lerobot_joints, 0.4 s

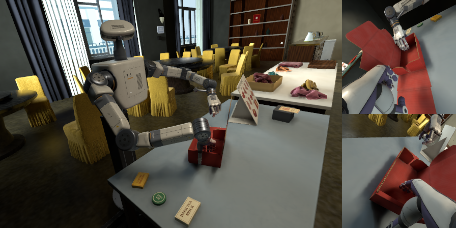R joints 46 16 -35 69 64 -90 -66, 588 -103 41, 0 -11 -99, -7 99 -11, 96, tips 15 -12 123, 21 106 124, 4 106 126, -13 107 122, -27 102 104. L joints 54 64 -65 103 94 -46 -32, 531 235 108, 6 -9 -99, -51 85 -11, 27, tips 16 -18 107, 16 -76 108, 7 -44 74, -10 -40 66, -22 -39 60. Torso joints 694. Base. Camera 830 -784 597, -47 79 -40, 87 48 -8
{"right_j1.pos": 45.8, "right_j2.pos": 16.2, "right_j3.pos": -34.9, "right_j4.pos": 69.1, "right_j5.pos": 64.5, "right_j6.pos": -90.2, "right_j7.pos": -66.0, "right_grip.pos": 100, "right_thumb_x.pos": 15.3, "right_thumb_y.pos": -12.0, "right_thumb_z.pos": 123.0, "right_index_x.pos": 21.3, "right_index_y.pos": 105.8, "right_index_z.pos": 123.9, "right_middle_x.pos": 4.3, "right_middle_y.pos": 105.8, "right_middle_z.pos": 125.6, "right_ring_x.pos": -12.6, "right_ring_y.pos": 107.0, "right_ring_z.pos": 121.7, "right_little_x.pos": -27.4, "right_little_y.pos": 101.7, "right_little_z.pos": 103.7, "left_j1.pos": 53.9, "left_j2.pos": 63.6, "left_j3.pos": -65.2, "left_j4.pos": 102.6, "left_j5.pos": 94.3, "left_j6.pos": -46.3, "left_j7.pos": -31.9, "left_grip.pos": 28, "left_thumb_x.pos": 16.1, "left_thumb_y.pos": -17.9, "left_thumb_z.pos": 106.5, "left_index_x.pos": 16.0, "left_index_y.pos": -76.4, "left_index_z.pos": 107.8, "left_middle_x.pos": 6.5, "left_middle_y.pos": -44.0, "left_middle_z.pos": 74.1, "left_ring_x.pos": -9.8, "left_ring_y.pos": -39.8, "left_ring_z.pos": 66.2, "left_little_x.pos": -21.6, "left_little_y.pos": -39.3, "left_little_z.pos": 59.5, "t1.pos": 693.7, "forward.pos": 0.0, "left.pos": 0.0, "turn_left.pos": 0.0}

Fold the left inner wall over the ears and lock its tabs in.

{"right_j1.pos": 45.7, "right_j2.pos": 16.3, "right_j3.pos": -34.9, "right_j4.pos": 69.4, "right_j5.pos": 64.6, "right_j6.pos": -90.1, "right_j7.pos": -66.0, "right_grip.pos": 100, "right_thumb_x.pos": 15.2, "right_thumb_y.pos": -12.2, "right_thumb_z.pos": 123.2, "right_index_x.pos": 21.3, "right_index_y.pos": 105.8, "right_index_z.pos": 123.9, "right_middle_x.pos": 4.3, "right_middle_y.pos": 106.0, "right_middle_z.pos": 125.6, "right_ring_x.pos": -12.6, "right_ring_y.pos": 107.1, "right_ring_z.pos": 121.7, "right_little_x.pos": -27.9, "right_little_y.pos": 104.3, "right_little_z.pos": 102.8, "left_j1.pos": 49.3, "left_j2.pos": 64.9, "left_j3.pos": -67.1, "left_j4.pos": 96.3, "left_j5.pos": 101.2, "left_j6.pos": -43.4, "left_j7.pos": -45.8, "left_grip.pos": 29, "left_thumb_x.pos": 15.8, "left_thumb_y.pos": -17.5, "left_thumb_z.pos": 106.5, "left_index_x.pos": 15.9, "left_index_y.pos": -77.0, "left_index_z.pos": 107.6, "left_middle_x.pos": 6.5, "left_middle_y.pos": -44.0, "left_middle_z.pos": 74.1, "left_ring_x.pos": -9.8, "left_ring_y.pos": -39.9, "left_ring_z.pos": 66.3, "left_little_x.pos": -21.4, "left_little_y.pos": -39.3, "left_little_z.pos": 59.6, "t1.pos": 692.7, "forward.pos": 0.0, "left.pos": -0.1, "turn_left.pos": 0.0}
